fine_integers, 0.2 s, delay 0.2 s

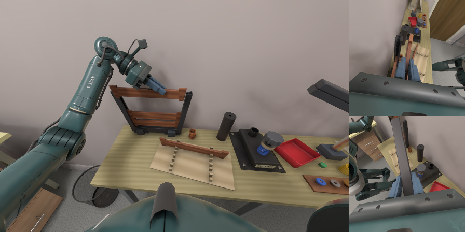R 238 -468 334, 43 66 -62, 84 -55 0, 25. L 508 16 284, -11 -78 -61, -99 14 0, 9. Base. Head -3 41. Camera 114 -5 496, 76 -4 -65, -6 -100 0
23816,-46779,33443,-22019,-11926,-10731,2526,50844,1601,28355,15357,-17721,7502,883,0,0,0,-587,7130

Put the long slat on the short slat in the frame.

23827,-46784,33469,-22017,-11928,-10734,133,52381,1372,28100,15359,-17732,7494,0,-9,-12,1,-589,7129
